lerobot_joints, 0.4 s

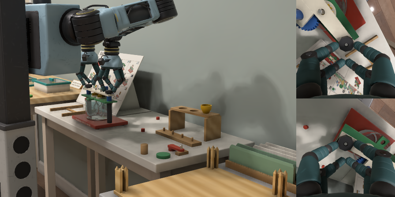R joints 105 18 -108 113 -80 71 160, 354 1 158, -2 1 -100, -35 94 2, 28, tips 17 -21 131, 19 23 132, -19 7 127, -19 -7 127. L joints 110 57 -116 125 -87 75 -164, 390 193 160, 1 -2 -100, -65 76 -2, 27, tips 20 22 131, 19 -21 131, -19 -7 127, -19 7 127. Torso joints 717. Base. Camera -755 -1329 430, 69 70 -18, 71 -70 0
{"right_j1.pos": 105.4, "right_j2.pos": 17.8, "right_j3.pos": -108.4, "right_j4.pos": 112.6, "right_j5.pos": -80.3, "right_j6.pos": 71.2, "right_j7.pos": 160.2, "right_grip.pos": 25, "right_thumb_x.pos": 16.7, "right_thumb_y.pos": -21.4, "right_thumb_z.pos": 131.3, "right_index_x.pos": 18.6, "right_index_y.pos": 23.1, "right_index_z.pos": 131.7, "right_middle_x.pos": -18.6, "right_middle_y.pos": 6.8, "right_middle_z.pos": 126.9, "right_ring_x.pos": -18.6, "right_ring_y.pos": -7.5, "right_ring_z.pos": 127.0, "left_j1.pos": 110.0, "left_j2.pos": 57.2, "left_j3.pos": -116.2, "left_j4.pos": 125.2, "left_j5.pos": -86.6, "left_j6.pos": 75.1, "left_j7.pos": -164.4, "left_grip.pos": 24, "left_thumb_x.pos": 20.1, "left_thumb_y.pos": 22.4, "left_thumb_z.pos": 131.2, "left_index_x.pos": 18.6, "left_index_y.pos": -20.9, "left_index_z.pos": 131.4, "left_middle_x.pos": -18.6, "left_middle_y.pos": -7.5, "left_middle_z.pos": 126.9, "left_ring_x.pos": -18.6, "left_ring_y.pos": 6.6, "left_ring_z.pos": 126.8, "t1.pos": 717.3, "forward.pos": 0.0, "left.pos": 0.0, "turn_left.pos": 0.0}

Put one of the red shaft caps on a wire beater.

{"right_j1.pos": 107.5, "right_j2.pos": 21.3, "right_j3.pos": -105.1, "right_j4.pos": 114.4, "right_j5.pos": -77.6, "right_j6.pos": 74.9, "right_j7.pos": 147.0, "right_grip.pos": 17, "right_thumb_x.pos": 18.9, "right_thumb_y.pos": -17.7, "right_thumb_z.pos": 129.5, "right_index_x.pos": 18.6, "right_index_y.pos": 14.1, "right_index_z.pos": 129.0, "right_middle_x.pos": -18.6, "right_middle_y.pos": 11.8, "right_middle_z.pos": 129.2, "right_ring_x.pos": -18.6, "right_ring_y.pos": -11.8, "right_ring_z.pos": 129.2, "left_j1.pos": 112.1, "left_j2.pos": 54.8, "left_j3.pos": -113.1, "left_j4.pos": 121.3, "left_j5.pos": -81.2, "left_j6.pos": 78.5, "left_j7.pos": -154.8, "left_grip.pos": 16, "left_thumb_x.pos": 18.9, "left_thumb_y.pos": 17.5, "left_thumb_z.pos": 130.1, "left_index_x.pos": 18.6, "left_index_y.pos": -12.6, "left_index_z.pos": 129.4, "left_middle_x.pos": -18.6, "left_middle_y.pos": -11.7, "left_middle_z.pos": 129.1, "left_ring_x.pos": -18.6, "left_ring_y.pos": 11.5, "left_ring_z.pos": 129.1, "t1.pos": 717.3, "forward.pos": 0.1, "left.pos": -0.1, "turn_left.pos": 0.0}
